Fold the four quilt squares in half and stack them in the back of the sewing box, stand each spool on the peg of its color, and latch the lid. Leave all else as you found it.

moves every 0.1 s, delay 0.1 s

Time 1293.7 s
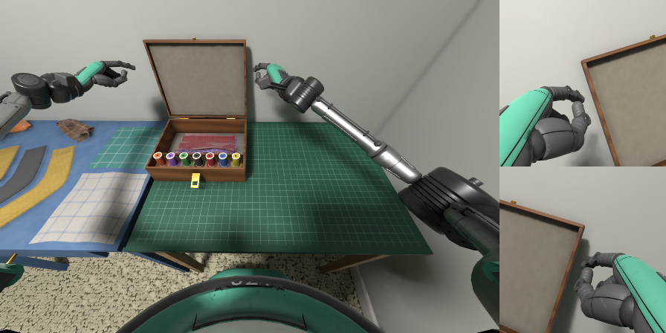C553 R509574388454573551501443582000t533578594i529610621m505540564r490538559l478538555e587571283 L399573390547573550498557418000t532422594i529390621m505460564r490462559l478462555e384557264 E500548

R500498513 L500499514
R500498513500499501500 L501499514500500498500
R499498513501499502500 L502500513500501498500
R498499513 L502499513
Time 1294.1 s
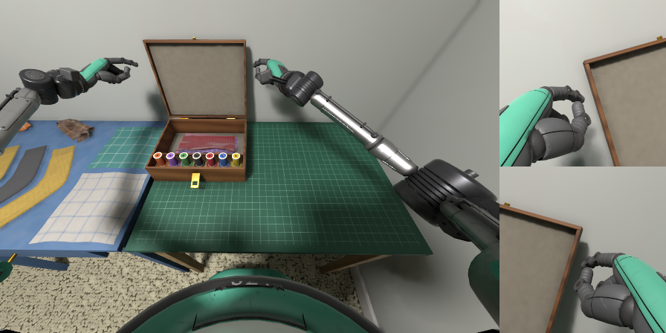C553 R509573394452572551501443582000t533578594i529610621m505540564r490538559l478538555e585569285 L399573396550572549499557418000t532422594i529390621m505460564r490462559l478462555e388558270 E500548

R498499513500499501500 L503499513501501499500
R498499513500499502500 L503500513
R497500513 L503500513500500499500
R495501512 L505501512500500499500
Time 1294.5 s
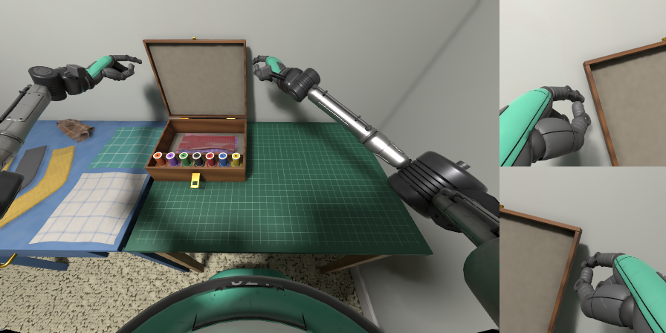C553 R507573400450570550501442582000t533578594i529610621m505540564r490538559l478538555e582567288 L401573401552571549498558418000t532422594i529390621m505460564r490462559l478462555e394557277 E500548

R495501511 L505501512
R495500510 L505501511
R495501509 L505501509500500500500
R496501507 L505502506
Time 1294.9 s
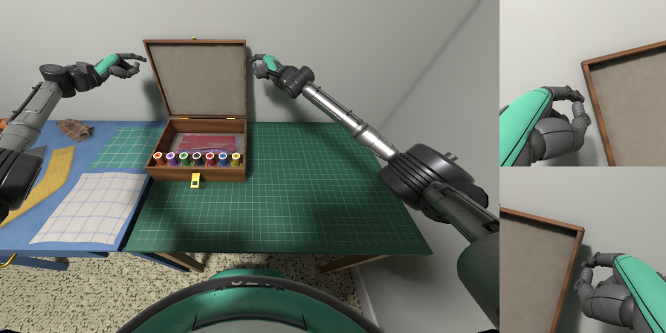C553 R505573404450570550501443582000t533578594i529610621m505540564r490538559l478538555e577565291 L403573406552570548499558418000t532422594i529390621m505460564r490462559l478462555e400554284 E500548

R497501504 L504501504
R499501502 L501500502
hold
hold
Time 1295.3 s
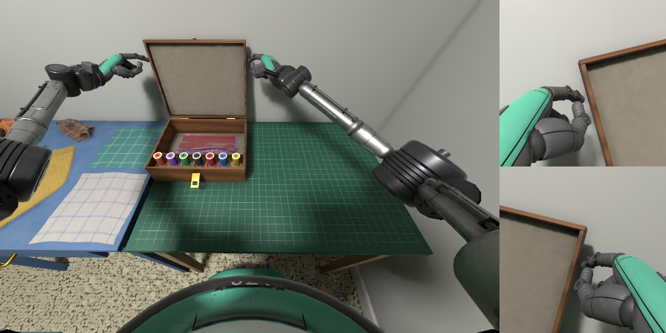C553 R504574406450570550502442582000t533578594i529610621m505540564r490538559l478538555e574565292 L404574408552570548499558418000t532422594i529390621m505460564r490462559l478462555e403553287 E500548

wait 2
R499500499500499500500 L501500500
R498500499 L502500500
R498499500 L502500500
R498499500 L502500500
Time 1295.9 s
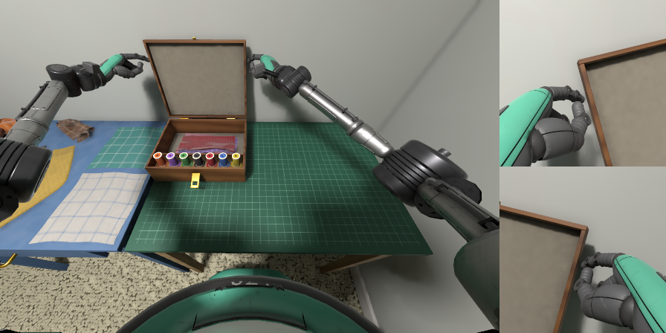C553 R503574406449570550501442582000t533578594i529610621m505540564r490538559l478538555e574564292 L405574408552570548499557418000t532422594i529390621m505460564r490462559l478462555e403553287 E500548

R498499499
L502499499
hold
hold
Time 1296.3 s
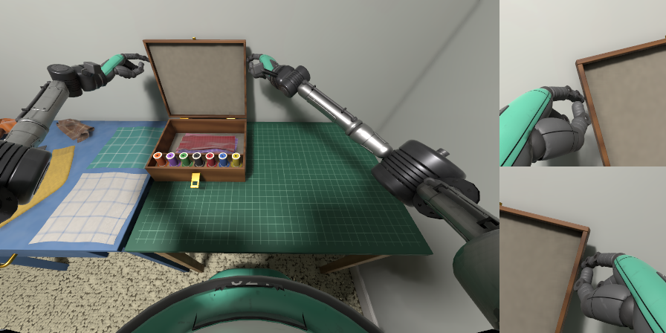C553 R503574406449570550501442582000t533578594i529610621m505540564r490538559l478538555e574564292 L406574408552570548499558418000t532422594i529390621m505460564r490462559l478462555e403554286 E500548

L500500500
hold
R499500500
R498500500 L501499500
R497500500 L503499500
R497500500 L504500499
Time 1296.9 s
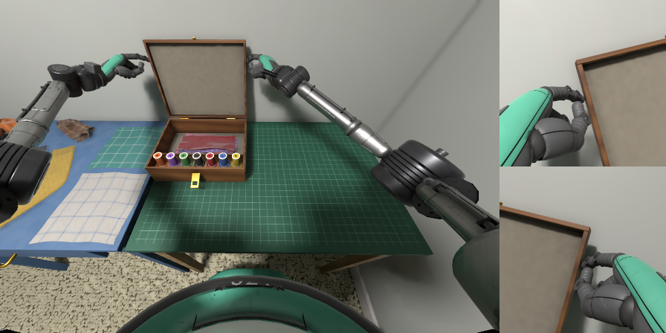C553 R502574406449570550501442582000t533578594i529610621m505540564r490538559l478538555e573565292 L406574408552570549499558418000t532422594i528391621m505460564r490462559l478462555e403554286 E500548

R496500499 L504500499
Li502500500
R497500500
Ri503499500 L503500501i503500500
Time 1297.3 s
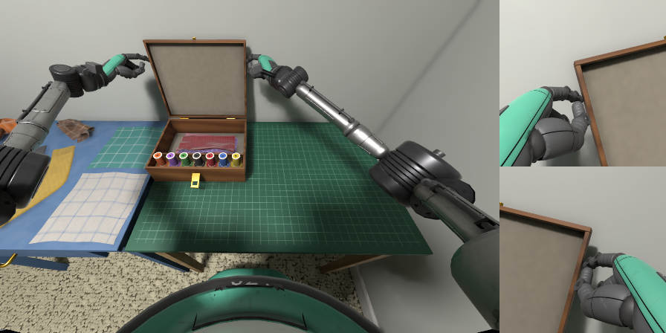C553 R502574406449570550502442582000t533578594i527610621m505540564r490538559l478538555e573565292 L406574408552570549500558418000t532422594i527390621m505460564r490462559l478462555e402555285 E500548

R497500500
Ri504499500 Li504501500
Ri504499501 L504500500
R496500500i505499501 Li505501500
hold
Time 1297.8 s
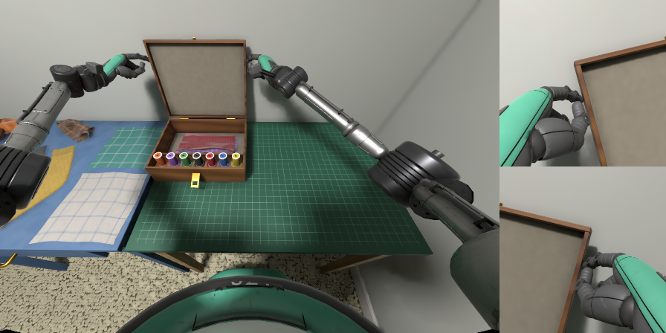C553 R502574406449570551502442582000t533578594i527610622m505540564r490538559l478538555e573565292 L406574408552570549500558418000t532422594i527390621m505460564r490462559l478462555e402555285 E500548

hold
Ri506499500 Li506501500
R496500499 L504501500
R496501498
R495501498i506499500 L504502499i506501501
R495501498 Li506502501
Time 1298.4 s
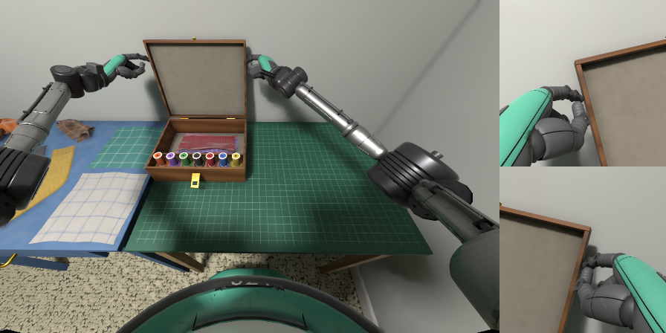C553 R502574406449570551503442582000t533578594i528611621m505540564r490538559l478538555e572566292 L406574408552570549501558418000t532422594i528389621m505460564r490462559l478462555e402555285 E500548

Ri506498500 L505501499
Ri506497501
R496500499i507496501 Li506502500
Li506503501
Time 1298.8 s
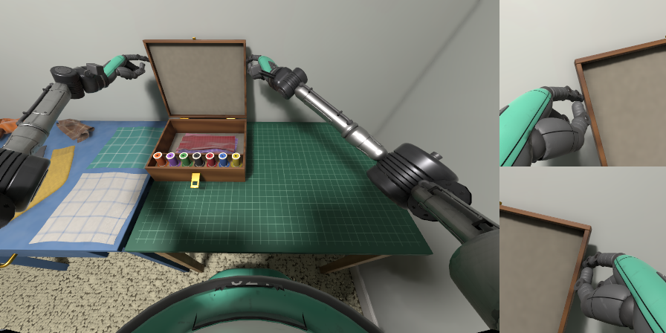C553 R502575406449570551503442582000t533578594i529612621m505540564r490538559l478538555e572566292 L406575408552569550501558418000t532422594i528388621m505460564r490462559l478462555e401556284 E500548

Ri506495501
Ri506495501 Li506504501
Li506505501
Ri506494502
hold
Ri505494502 Li506505501
hold
R494500497i505494502 L505501498i506506501
R495500495 L505500496i506506502
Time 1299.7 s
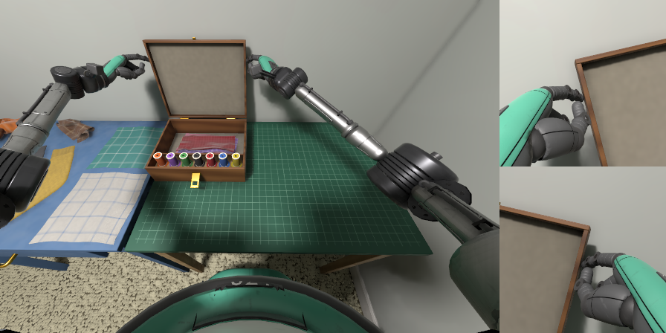C553 R502574406449570551503442582000t533578594i529611621m505540564r490538559l478538555e572566292 L406575408552569550501558418000t532422594i529389621m505460564r490462559l478462555e401556284 E500548

R495500493i505494502 L505500494
R495500492i505493502 L505500493
R495500491 L505500492i506507502
R495500490 L505500491
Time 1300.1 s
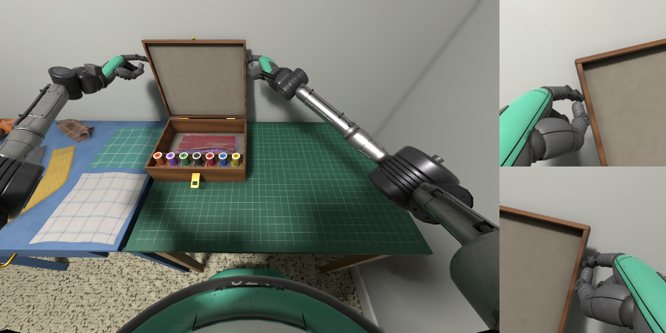C553 R502574404449569551503442581000t533578594i529611621m505540564r490538559l478538555e574568290 L406574406552569550501558418000t532422594i529388621m505460564r490462559l478462555e398558280 E500548

R495501489 L505501491i505508502
R495502490i504493502 L505501491
R495501491i504492502 L505502491i504508502
R495501492 L505502493
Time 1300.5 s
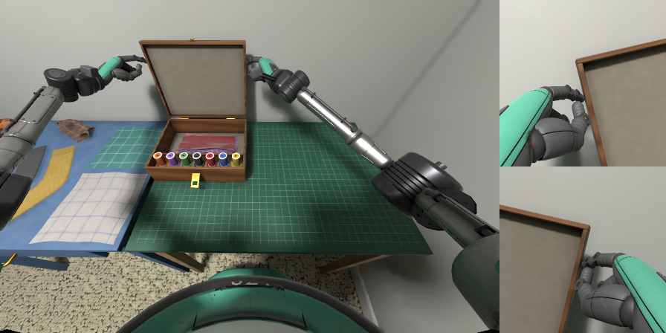C553 R502574400449569551503442581000t533578594i529610621m505540564r490538559l478538555e576570289 L406574402552569550502558418000t532422594i530390621m505460564r490462559l478462555e394559276 E500548

R495502493 L505502494
R495502495 L505502496i504507503
R495501497499498499500
hold
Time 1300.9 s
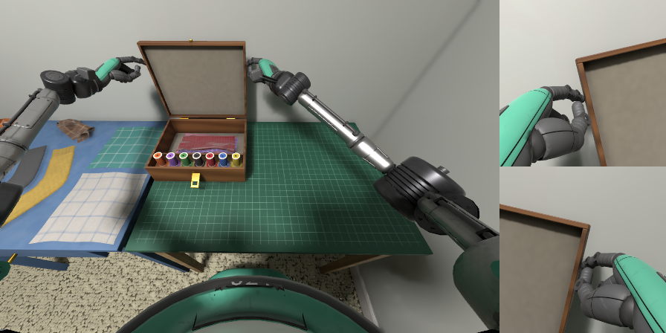C553 R502574398449569551503442581000t533578594i529609621m505540564r490538559l478538555e577571288 L406574400552569550502558419000t532422594i529390622m505460564r490462559l478462555e392560274 E500548

R496501498i504494502 Li504506502
hold
Ri503494502 Li503506501
hold
hold
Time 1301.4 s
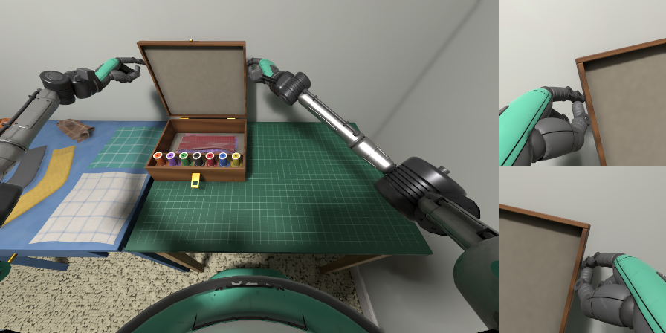C553 R502574398449570551503443582000t533578594i529610621m505540564r490538559l478538555e577571288 L406574400552569550501558419000t532422594i529391621m505460564r490462559l478462555e393560274 E500548

R495501498 L506502498
R495501495 L506502496i503506502
R495501492 L506501493i504506502
R495500488 L506501489
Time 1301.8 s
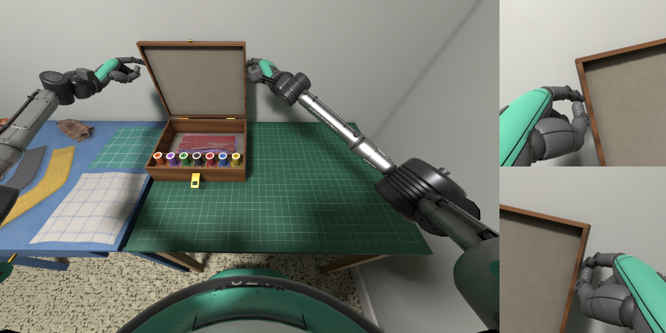C553 R502574396449569551503442582000t533578594i528610621m505540564r490538559l478538555e578572287 L406574398552569550501558419000t532422594i528390621m505460564r490462559l478462555e391560272 E500548

R495500485 L506501487
R495501484 L506501485
R494501483 L506502484
R495502483 L506502484
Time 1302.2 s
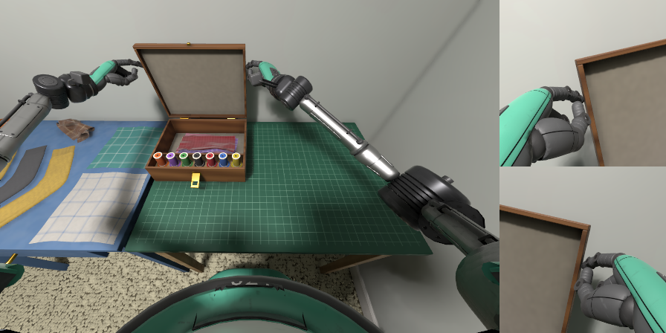C553 R502573390449569551504442582000t533578594i528610622m505540564r490538559l478538555e580575284 L406573392552569550502558419000t532422594i528390622m505460564r490462559l478462555e386561265 E500548

R495502483 L506503484499503502500
R495503483i505494501 L507503484i506505501
R495503483 L507504484
R495503483i506494501 L507505484
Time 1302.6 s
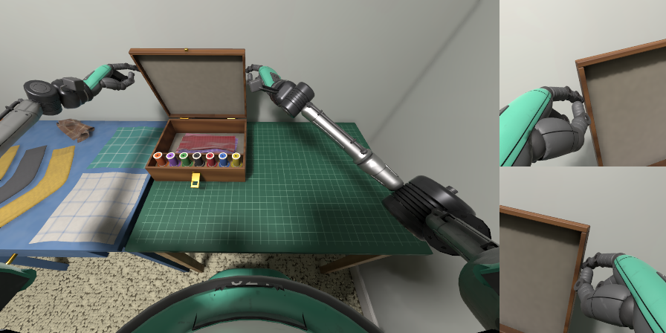C553 R501574383450569551504442582000t533578594i528609621m505540564r490538559l478538555e583578280 L406574385552569551502558419000t532422594i527391622m505460564r490462559l478462555e382560258 E500548

R495504483 L507505484i507505501
R495505483i506494502 L507505485
R495505484 L507505486
R495505485 L507506487i508505501
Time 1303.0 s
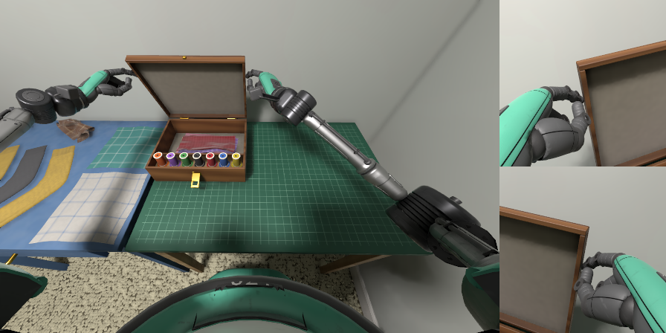C553 R501576377450569551504443582000t533578594i527609621m505540564r490538559l478538555e585581276 L406575379552569551502558419000t532422594i527391621m505460564r490462559l478462555e379558251 E500548

R495504488i507495501 L507505488
R495503490 L507505491
R496502494 L507504495
R496501497
